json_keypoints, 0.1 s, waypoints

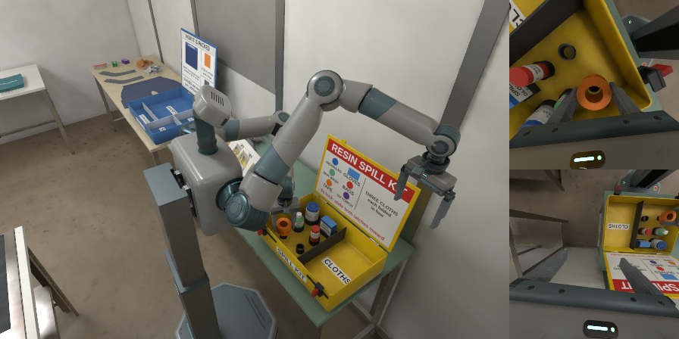R 541 -480 1345, 0 0 -100, 0 100 0, 128. L 347 -38 938, 0 1 -100, -94 33 0, 74. Base. Camera -215 -876 2094, 35 70 -63, 88 -48 -4
{"right": {"points": [541.3, -480.3, 1465.2, 541.0, -554.2, 1345.1, 541.0, -406.2, 1345.2]}, "left": {"points": [346.6, -38.8, 1057.7, 302.7, -22.5, 937.6, 391.4, -53.4, 937.8]}, "base": [0.0, 0.0, 0.000]}

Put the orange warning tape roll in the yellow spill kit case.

{"right": {"points": [541.1, -480.5, 1465.1, 540.9, -554.5, 1345.1, 540.9, -406.5, 1345.1]}, "left": {"points": [347.6, -38.6, 1041.0, 304.8, -24.0, 921.1, 389.7, -53.4, 920.9]}, "base": [0.6, 0.4, 0.000]}
